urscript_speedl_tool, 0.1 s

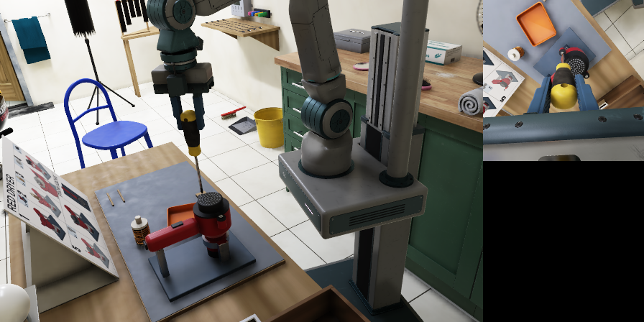R -135 313 757, 0 100 1, 98 0 -20, 32. Base. Camera 647, -4 48 88, 100 9 0

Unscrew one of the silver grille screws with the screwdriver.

speedl(in_tool([-0.006, -0.001, 0.002, -0.01, -0.01, 2.26]), a=5)
rq_move(202)
set_base([0.000, 0.000, 0.00])
